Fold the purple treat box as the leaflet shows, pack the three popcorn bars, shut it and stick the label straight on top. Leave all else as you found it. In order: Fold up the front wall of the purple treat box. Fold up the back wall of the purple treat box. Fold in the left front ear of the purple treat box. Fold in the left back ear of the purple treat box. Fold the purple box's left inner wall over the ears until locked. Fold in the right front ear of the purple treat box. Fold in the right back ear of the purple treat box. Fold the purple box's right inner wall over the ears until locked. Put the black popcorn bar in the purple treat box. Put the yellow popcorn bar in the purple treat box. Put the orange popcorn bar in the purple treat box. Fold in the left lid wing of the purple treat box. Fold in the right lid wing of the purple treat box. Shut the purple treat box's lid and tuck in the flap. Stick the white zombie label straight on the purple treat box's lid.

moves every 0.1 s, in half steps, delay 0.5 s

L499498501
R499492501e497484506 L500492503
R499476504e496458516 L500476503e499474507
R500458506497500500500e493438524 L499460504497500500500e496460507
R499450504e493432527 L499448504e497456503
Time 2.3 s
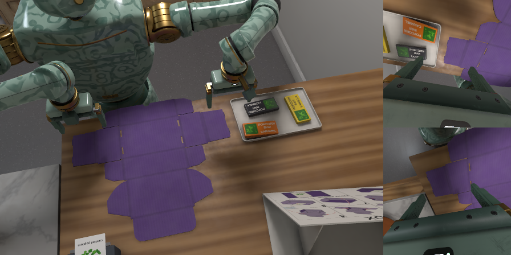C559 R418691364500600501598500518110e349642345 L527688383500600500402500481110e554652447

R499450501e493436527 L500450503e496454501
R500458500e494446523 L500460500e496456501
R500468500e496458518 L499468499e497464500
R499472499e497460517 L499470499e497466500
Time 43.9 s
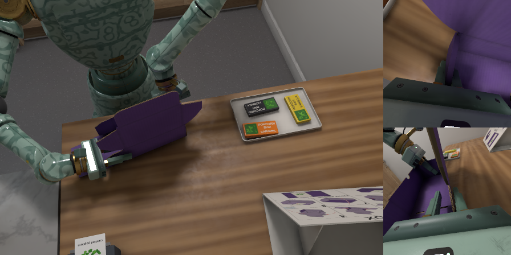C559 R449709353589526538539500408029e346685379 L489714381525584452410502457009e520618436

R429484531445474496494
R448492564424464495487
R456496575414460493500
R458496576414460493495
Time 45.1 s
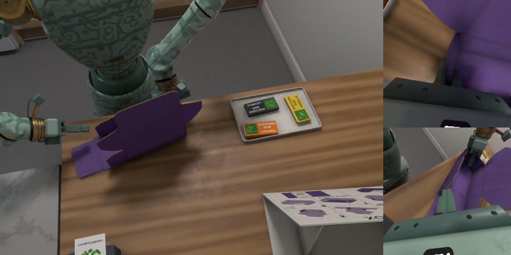C559 R415702371574559531566429478000e312668390 L489714381525584452410502457009e520618436

R500500500501500501500
hold
hold
hold
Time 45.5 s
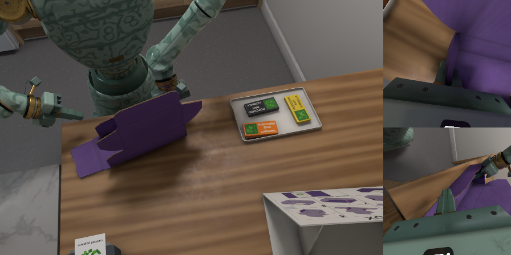C559 R410701380572567520564425517000e304661396 L489714381525584452410502457009e520618436

hold
hold
R501500501
hold
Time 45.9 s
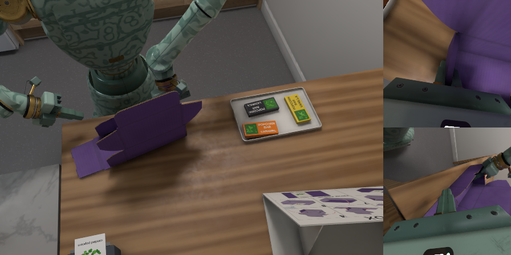C559 R410701380572567520565426517000e304661396 L489714381525584452410502457009e520618436

hold
R506504500
R527528501500498497500
R547552498501498496500
R548556489501498496500e540544474
R538542476
R524522462499500499500
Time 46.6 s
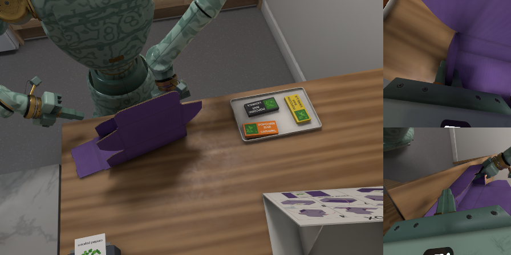C559 R410701380572567520565426517000e305661395 L489714381525584452410502457009e520618436

R518508450
R525500452500500500500
R538498462
R551498474500496500500
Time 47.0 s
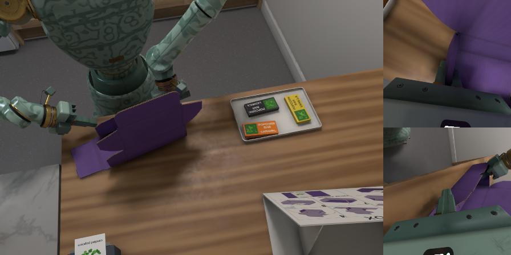C559 R419711378573565522562424518000e311669391 L489714381525584452410502457009e520618436

R555498487499490499500
R554498506499482499500
R551498520499476501500
R538498527499482501500
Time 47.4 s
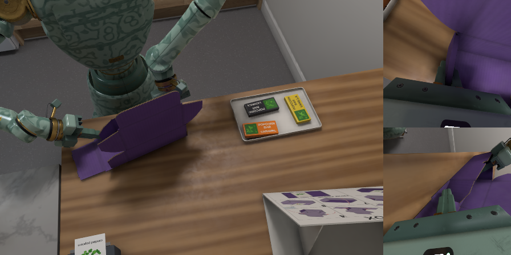C559 R424713370573564522562423518000e318674387 L489714381526584452411502455009e519618435

R526498528500492500500
R514500528
R510500527
R507500527
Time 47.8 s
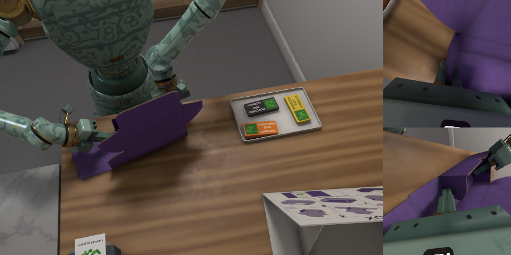C559 R436713367571564530559423524000e331677380 L489714381526584452410502455009e519618435

R504500527
R501500518 L500504500
R500498500
R496496465500506500500
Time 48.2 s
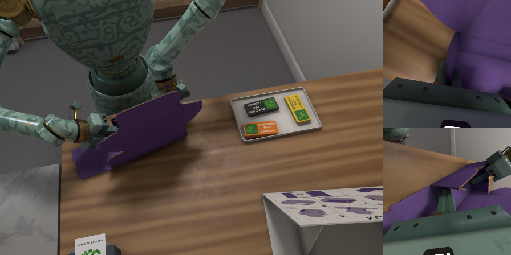C559 R441713373568565534558424528000e337678378 L489714381526584452410502456009e519618435

R486492429500518500500
R460490418500532500500
R436488417500544500500
R429490415500550503500
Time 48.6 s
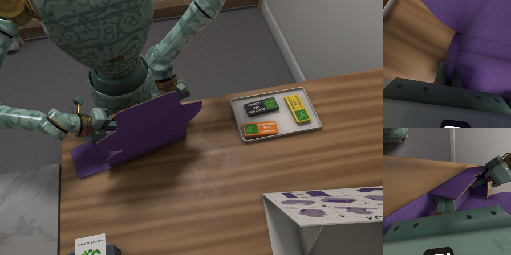C559 R442713377569564534558424528000e336679379 L488714381525584452410502457009e520618435

R440494410500550503500
R477496398500542503500
R512500400500528503500
R544508445499496499500
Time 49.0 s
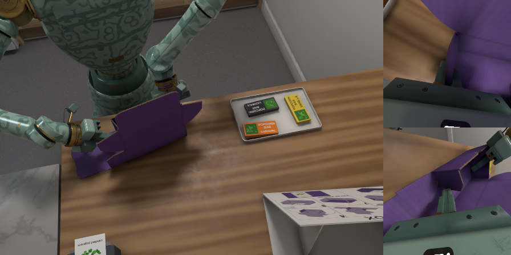C559 R436712363573565521562424517000e333677379 L489714381525584452410502457009e520618435

R554516497499470496500
R534512537499472496500
R506506554499484499500
R495502559499484499500
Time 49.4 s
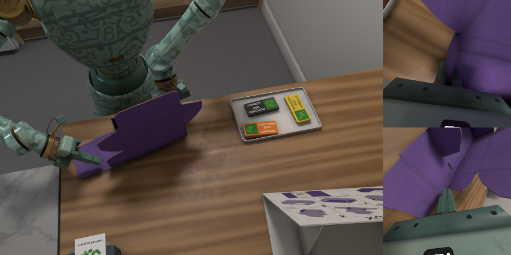C559 R427710342575566497566425496000e324674382 L489714381525584452410502456009e520618435

R499502555500482500500
R500500534501488501500
hold
R500498503500498500500
